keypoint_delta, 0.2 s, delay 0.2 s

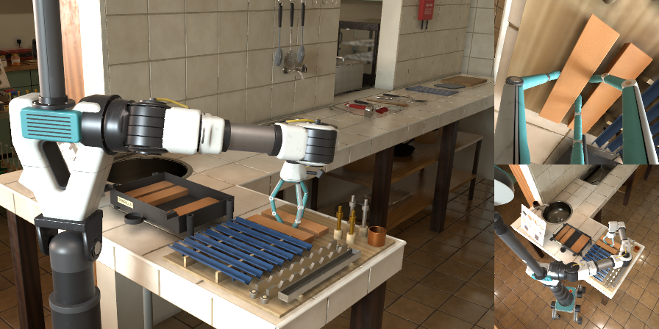R 157 720 1641, 0 100 0, -67 0 -74, 57, tips 0 -44 199, 24 18 198, -24 18 198. Base. Camera 743, 1 31 95, 100 -2 0

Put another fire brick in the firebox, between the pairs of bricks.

R500467500488499494512499511t500522496i499482498m501482498 B500500500
